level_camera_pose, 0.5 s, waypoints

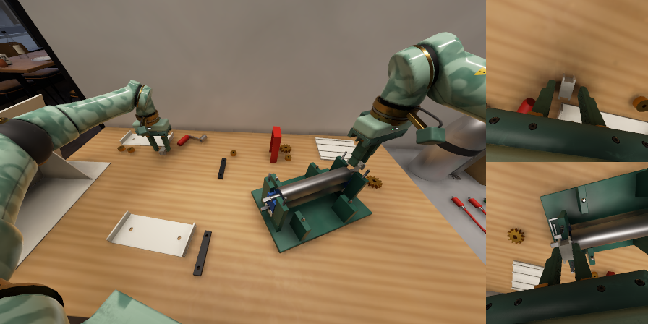R 294 286 297, 1 100 0, -94 1 -34, 19. L -327 419 504, 0 100 -1, -100 0 2, 38. Base. Head 19 45. Camera 444, 0 70 71, 100 0 0
R573572324501600500406501466019 L418605376500600499400500502038 B500500500 E500500

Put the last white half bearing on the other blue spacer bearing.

R573572324501600500406501466013 L418605376500600499400500502013 E499500
